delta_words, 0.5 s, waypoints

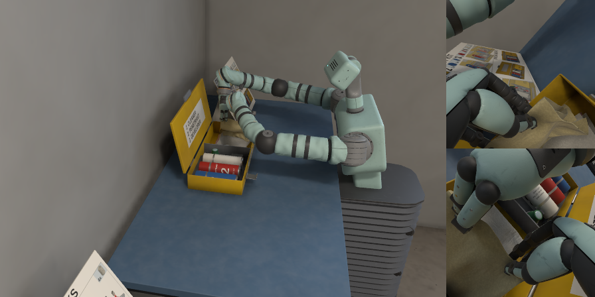R 26 823 1750, 4 97 23, -17 23 -96, 0, tips 13 31 105, 18 44 105, 2 41 104. L 103 824 1734, 4 97 22, -17 23 -96, 0, tips 12 -29 105, 18 -42 105, 4 -41 105. Base. Camera 946, 1 49 87, 100 -2 0

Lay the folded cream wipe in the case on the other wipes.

R left 7 down 37 near 39 tipnear 1t504532483i498481489m503491495 L left 7 down 37 near 38 tipnear 1t505466482i498520489m500512493 B500500500
